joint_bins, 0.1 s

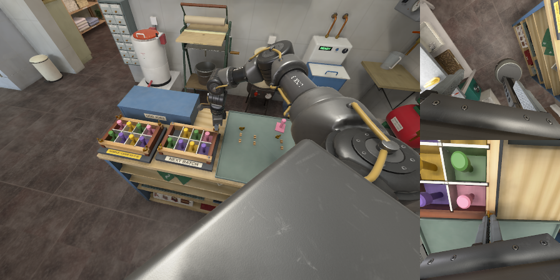R joints 85 41 -120 74 -57 5 -111, 559 -415 953, 0 0 -100, 83 -55 0, 4. L joints -15 134 20 108 -74 40 127, 414 480 1359, 0 0 -100, 0 -100 0, 110. Torso joints 917. Base. Head -36 53. Camera 110 -44 1605, 49 -36 -80, -59 -81 0

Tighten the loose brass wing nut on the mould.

124 130 138 128 123 123 167 1 128 128 128 128 128 128 128 255 128 128 128 128 128 128
